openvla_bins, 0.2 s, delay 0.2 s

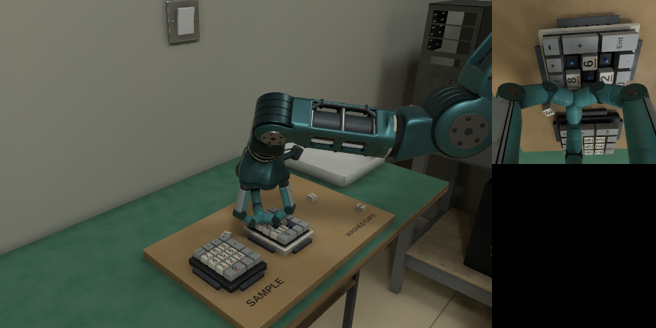R 28 112 795, -1 91 42, 22 41 -88, 0, tips 0 -9 135, 7 4 134, -7 4 134. Base. Camera 1350, 0 -91 -43

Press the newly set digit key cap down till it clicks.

128 134 131 128 128 128 5 128 124 132 135 132 134 121 132 134 128 128 128
